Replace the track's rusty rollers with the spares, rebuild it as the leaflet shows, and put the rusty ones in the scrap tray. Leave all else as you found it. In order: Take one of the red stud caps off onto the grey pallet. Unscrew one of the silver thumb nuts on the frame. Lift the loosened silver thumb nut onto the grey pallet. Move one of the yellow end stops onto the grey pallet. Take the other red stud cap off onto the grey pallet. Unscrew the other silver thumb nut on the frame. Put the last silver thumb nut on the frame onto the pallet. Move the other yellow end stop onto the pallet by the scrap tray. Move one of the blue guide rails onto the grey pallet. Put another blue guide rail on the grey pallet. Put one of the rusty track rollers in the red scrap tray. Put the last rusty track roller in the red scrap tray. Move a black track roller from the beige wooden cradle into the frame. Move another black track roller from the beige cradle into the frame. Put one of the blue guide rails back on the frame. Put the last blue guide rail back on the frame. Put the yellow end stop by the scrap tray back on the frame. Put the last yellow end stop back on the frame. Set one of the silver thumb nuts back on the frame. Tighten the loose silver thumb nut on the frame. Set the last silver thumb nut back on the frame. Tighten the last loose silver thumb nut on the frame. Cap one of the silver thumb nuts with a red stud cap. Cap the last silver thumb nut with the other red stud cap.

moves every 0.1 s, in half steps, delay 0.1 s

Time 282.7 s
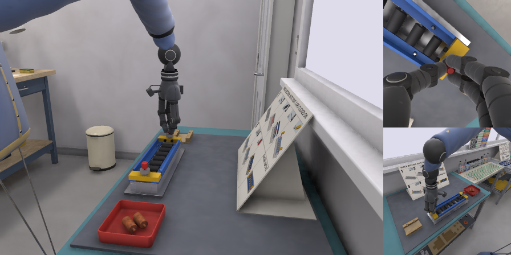C517 R484585515500600506458495590000t500488676i515507676m485511678e469462408

R496510502
hold
hold
R496500502
R496492502
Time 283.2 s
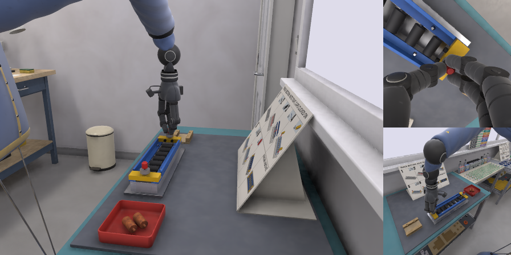C517 R484585515500600506458495590000t500488676i515507676m485511678e469463408

R496492502
hold
hold
R496498502
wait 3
R498496501t500506497i500499499
R498494501t500500499i500504501m500499499
Rt500492500i500512501m500507499
Rt500489501i500515502m500511500
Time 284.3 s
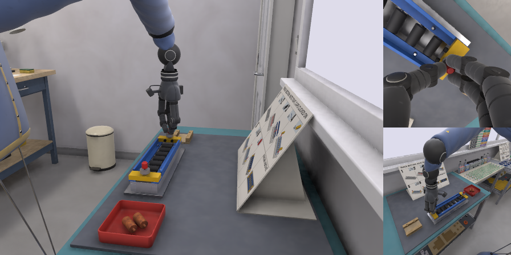C517 R484585515500600506458495590000t500487676i515508677m485512678e469462408

R497494504t500489501i500515502m500511500
Rt500494500i500510501m500508500
Rt500498500i500503500m500502500
R498488501496500500500t500492500i500508500m500508500
R499470503488500500500t500484500i500515500m500516500
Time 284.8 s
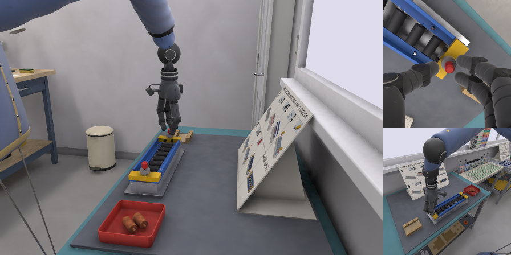C517 R484585515500600506458495590025t500476676i515524678m485523678e469462408

R497444504488500500500t500483500i500516500m500516500
R497424504
R498416501m500505500e477452499
R498416501e474450498
R498428501e471448505
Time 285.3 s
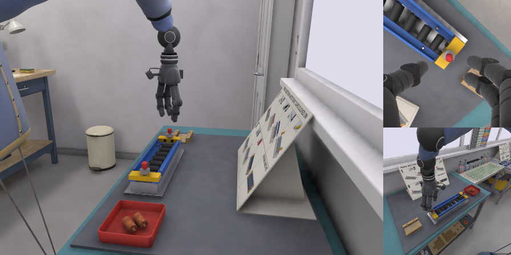C517 R484569515501600500458500591059t500458677i515540678m485540678e464451412

R499444503e466442509
R497468504e476460511
R497486504
hold
hold
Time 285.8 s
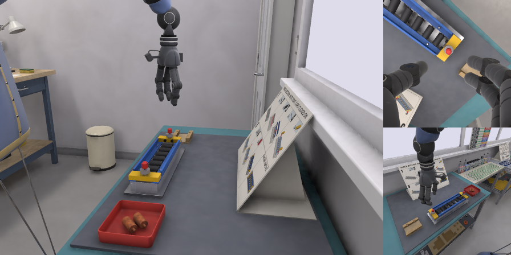C517 R484557515501600500458500591060t500458677i515540678m485540678e457440413

hold
hold
hold
hold
hold
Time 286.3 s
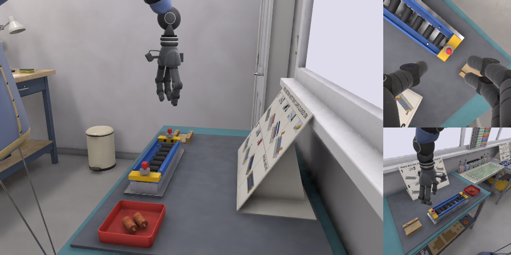C517 R484557515500600500458500591060t500458677i515540678m485540678e457440413

hold
hold
hold
hold
hold
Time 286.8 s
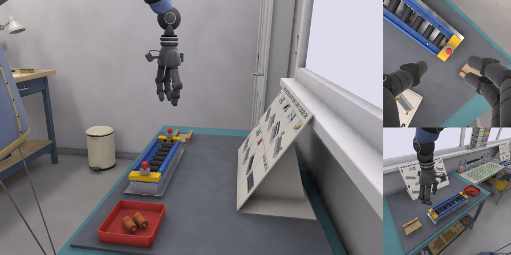C517 R484557515500600500458500591060t500458677i515540678m485540678e457440413

hold
hold
hold
hold
hold
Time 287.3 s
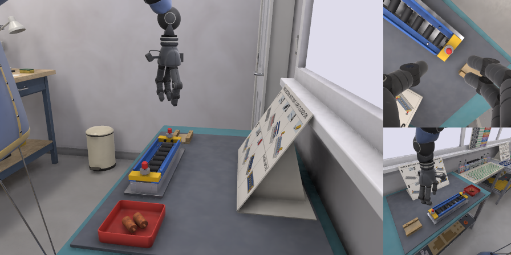C517 R484557515500600500458500591060t500458677i515540678m485540678e457440413

done
